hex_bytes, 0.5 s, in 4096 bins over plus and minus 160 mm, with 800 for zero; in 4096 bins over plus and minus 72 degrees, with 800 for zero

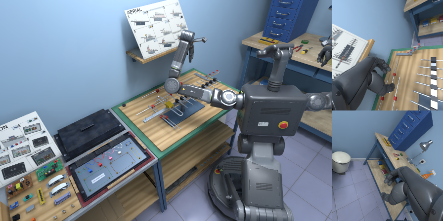R 929 613 1089, 2 99 10, 22 -10 97, 28, tips 15 25 124, 24 68 125, 7 68 125, -10 40 66, -21 39 60. L 133 614 1237, 0 100 1, -16 1 -99, 38, tips 15 -21 125, 24 -74 126, 6 -73 126, -10 -40 66, -21 -39 59. Base. Camera 1739, -4 66 75, 100 6 0

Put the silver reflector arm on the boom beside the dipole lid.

7FA807805800800800B5E800800800800800800800800800800800800800800800AB04ECB697F77FD8FC951800800800800800800800800800800800800800800800800800800
